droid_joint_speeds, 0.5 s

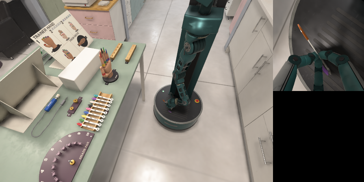R joints -47 -19 67 -37 -100 -43, 122 -83 301, -14 -38 -92, -14 92 -36, 0, tips 0 -7 152, 9 5 153, -6 3 152. Torso joints 387. Base. Camera 922 9 1556, -54 -30 -79, -41 91 -7

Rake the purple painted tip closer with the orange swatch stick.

[0.01, 0.11, -0.26, 0.00, 0.12, 0.10, 1.00, 0.000, 0.000, 0.000, 0.000, 0.000, 0.000, 0.000, 0.000, 0.000, 0.000, 0.000, 0.000, 0.000]
